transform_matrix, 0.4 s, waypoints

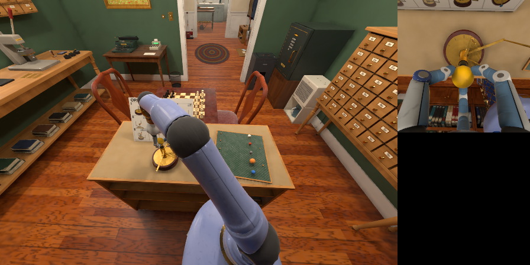R 455 388 184, -2 1 -100, -47 -88 0, 35, tips 0 -26 146, 20 12 145, -23 12 146. Base. Camera 19 155 740, 68 4 -74, 6 -100 0
matrix: 0.883 -0.470 -0.018 0.455 -0.469 -0.883 0.010 0.388 -0.021 -0.001 -1.000 0.184; gripper: 0.035; thumb: 0.000 -0.026 0.146; index: 0.020 0.012 0.145; middle: -0.023 0.012 0.146
base: 0.000 0.000 0.000

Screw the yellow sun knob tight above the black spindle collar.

matrix: 0.819 -0.574 -0.017 0.456 -0.574 -0.819 0.004 0.388 -0.016 0.007 -1.000 0.182; gripper: 0.022; thumb: 0.000 -0.027 0.146; index: 0.021 0.012 0.145; middle: -0.023 0.012 0.147
